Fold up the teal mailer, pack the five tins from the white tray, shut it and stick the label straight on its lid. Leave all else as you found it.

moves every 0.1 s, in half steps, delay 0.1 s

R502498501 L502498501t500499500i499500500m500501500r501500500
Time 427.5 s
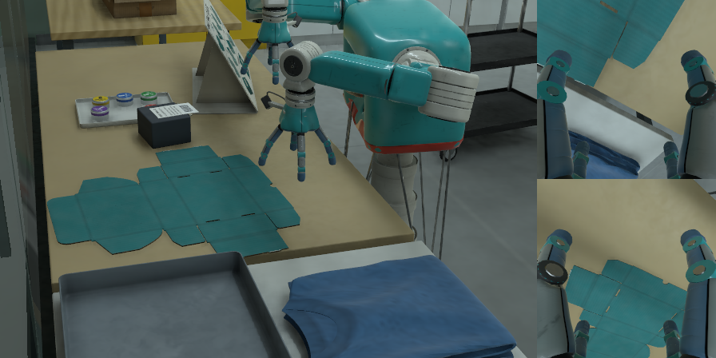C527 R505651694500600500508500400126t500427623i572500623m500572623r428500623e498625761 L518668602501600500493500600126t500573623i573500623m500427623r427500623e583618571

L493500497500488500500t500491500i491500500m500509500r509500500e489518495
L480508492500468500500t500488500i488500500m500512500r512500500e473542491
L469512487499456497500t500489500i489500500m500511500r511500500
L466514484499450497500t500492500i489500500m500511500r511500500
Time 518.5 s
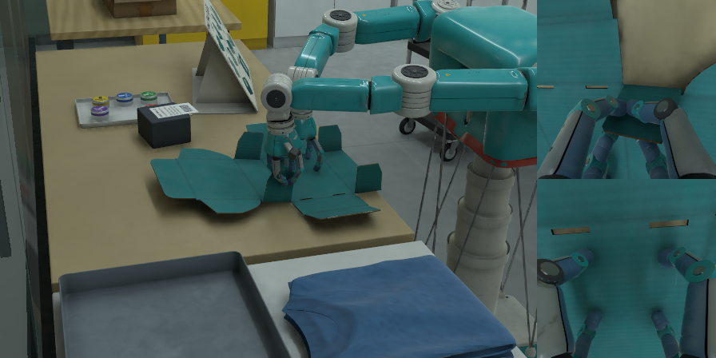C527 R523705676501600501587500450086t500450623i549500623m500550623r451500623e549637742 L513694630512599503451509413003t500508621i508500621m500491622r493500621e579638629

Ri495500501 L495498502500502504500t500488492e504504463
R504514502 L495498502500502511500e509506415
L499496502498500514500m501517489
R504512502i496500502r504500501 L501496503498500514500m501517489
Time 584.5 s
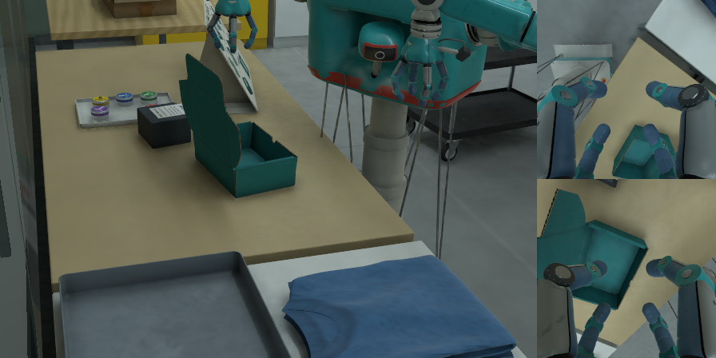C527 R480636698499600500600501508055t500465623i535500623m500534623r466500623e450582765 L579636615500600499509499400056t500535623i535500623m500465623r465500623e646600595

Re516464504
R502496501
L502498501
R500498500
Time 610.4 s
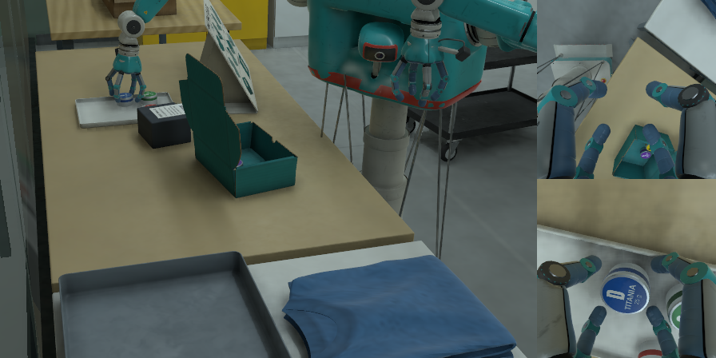C527 R397701778488599493595510470068t500459623i539500623m500541623r459500624e456599797 L579636615500600499509499400056t500535623i535500623m500465623r465500623e645600595

R501498503
Ri502500501
Ri503500501
hold
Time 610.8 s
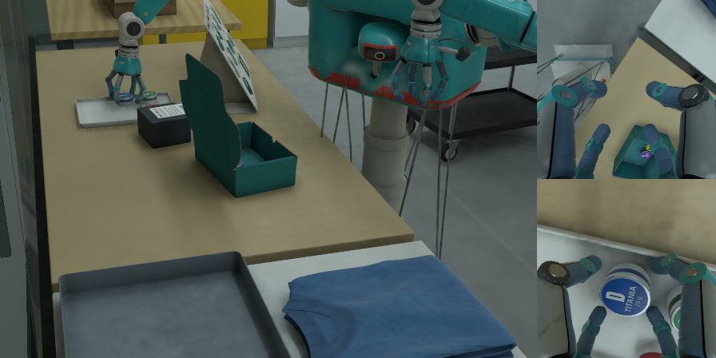C527 R397702778488599494595510470068t500459623i539500623m500541623r459500624e455599796 L579636615500600499509499400056t500535623i535500623m500465623r465500623e645600595

Rt500509500i492500500m500491500r509500500
Rt500512500i488500500m500488500r513500500
Rt500512500i487500500m500488500r513500500
Rt500513500i487500500m500487500r513500500
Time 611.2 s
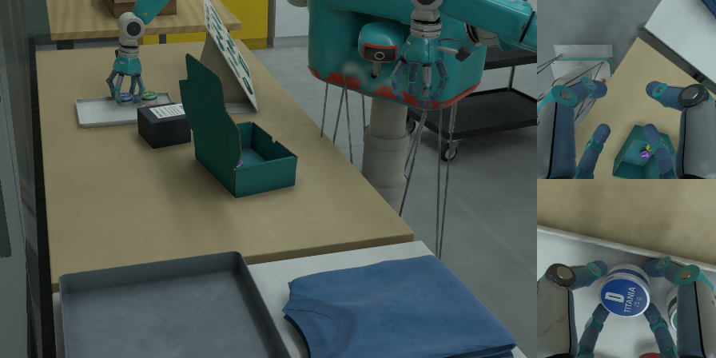C527 R397702778488599494595510470051t500468623i532500624m500533623r467500624e455599796 L579636615500600499509499400056t500535623i535500623m500465623r465500623e645600595

R500496500t500508500i498500500m500495500r506500500
Rt500505497i491500496m500491496r510500496
Rt500510494i483500492m500483492r518500492
Rt500514493i477500490m500477490r523500490
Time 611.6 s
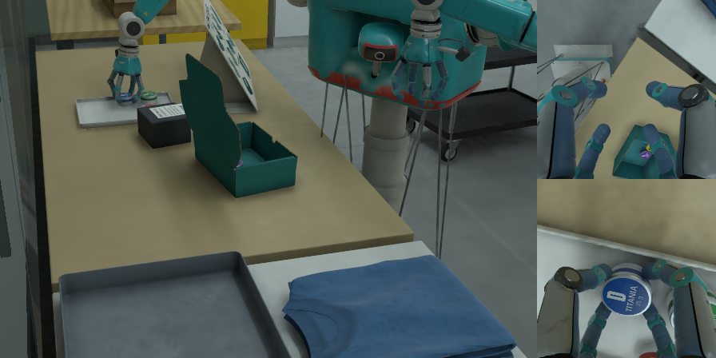C527 R397702778488599494595510470046t500471624i529500624m500530624r470500624e455599796 L579636615500600499509499400056t500535623i535500623m500465623r465500623e645600595

Ri479500491m500479491
Rm500479492r522500491
hold
hold
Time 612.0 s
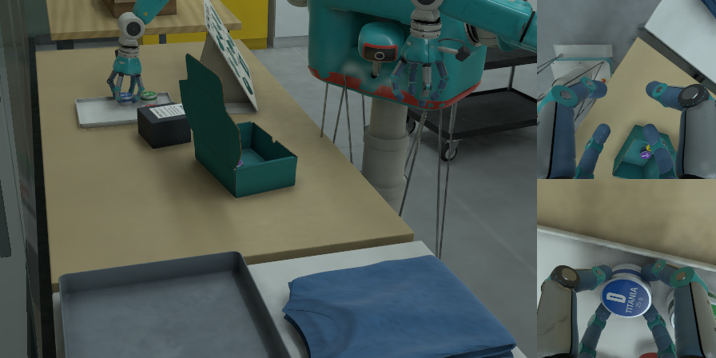C527 R397702778488599494595510470045t500472623i528500623m500530623r470500624e455599796 L579636615500600499509499400056t500535623i535500623m500465623r465500623e645600595

R503448497
R509402493
R526390478
R544404462
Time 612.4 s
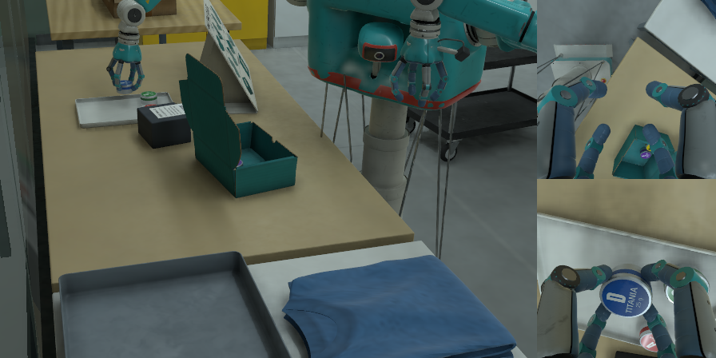C527 R398689777487599494595510469045t500472623i528500623m500530623r470500624e459594801 L579636615500600499509499400056t500535623i535500623m500465623r465500623e645600595

R559430446
R570454434501500498500
R579474424500500496500
R582486421500500494500
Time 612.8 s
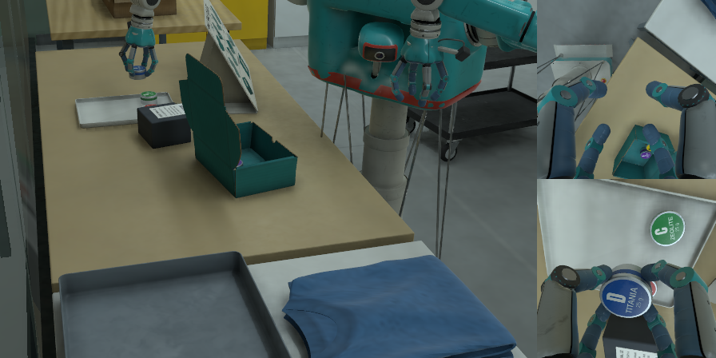C527 R412676764488599494595510470045t500472623i528500623m500530623r470500624e466588808 L579636615500600499509499400056t500535623i535500623m500465623r465500623e645600595

R585492418
R585492418502500496500
R585490418502500496500
R585490418502500496500
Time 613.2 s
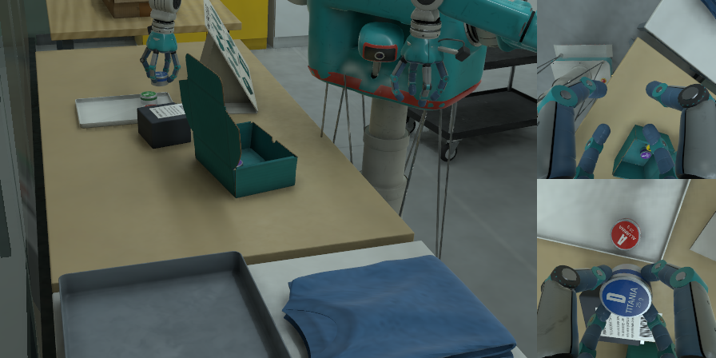C527 R430675747490599495595508470045t500472623i528500623m500530623r470500624e465588807 L579636615500600499509499400056t500535623i535500623m500465623r465500623e645600595

R583490419502500494500
R583490419e464502444
R579492413499500497500i480501492r522501491
R570494408
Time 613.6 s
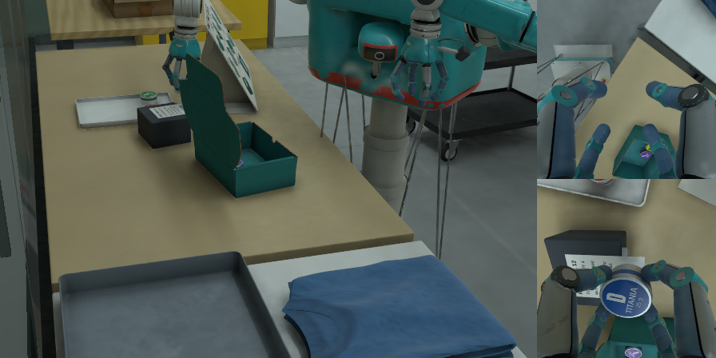C527 R447673729493600497595506470045t500472623i528500623m500530623r470500624e459589798 L579636615500600499509499400056t500535623i535500623m500465623r465500623e645600595

R566500406498500499500i480501492r522501491
R562498402497500501500i480501492r522501491
R562498400497500503500i480501492r522501491
R562498400497500503500i480501493r522501491e480508380
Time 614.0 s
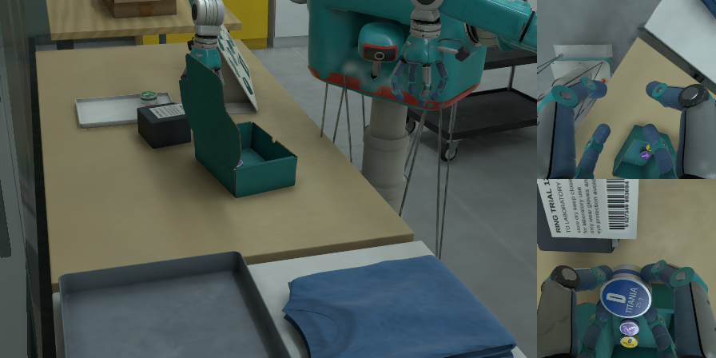C527 R461673708492600495595507470045t500472623i528500623m500530623r470500624e450591779 L579636615500600499509499400056t500535623i535500623m500465623r465500623e645600595

R561498399498500504500i480502493r522502491
R559502403498500504500i480502493r522502491
R549518416497500503500i480502492r522502491
R534538434i480502492r522502491
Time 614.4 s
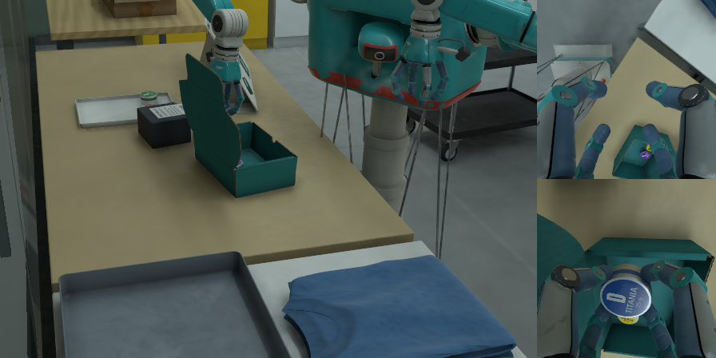C527 R474675687489599494595509470045t500472623i528500623m500530623r470500624e448593752 L579636615500600499509499400056t500535623i535500623m500465623r465500623e645600595

R511568461i480502492r522502491
R494588483t500512496i480502492r522502491e504554463
R491582496i480502492r522502491e501546477
R494564500499500502500i480502492m499479492r522502491
